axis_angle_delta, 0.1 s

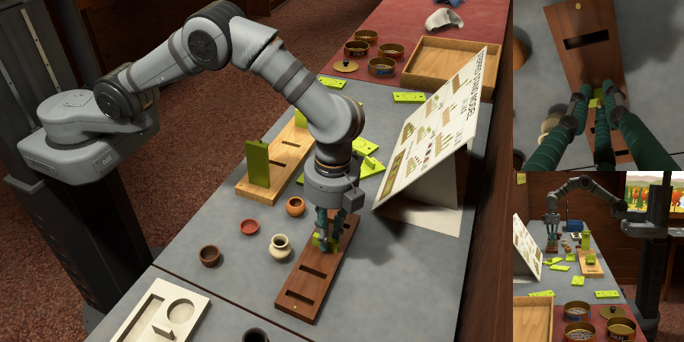R 664 66 44, 1 -1 -100, 86 51 0, 20. Base. Camera 820 -439 684, -40 65 -65, 87 48 -7

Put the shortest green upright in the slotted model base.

position: 0.0 0.0 0.7; gripper: 1.2
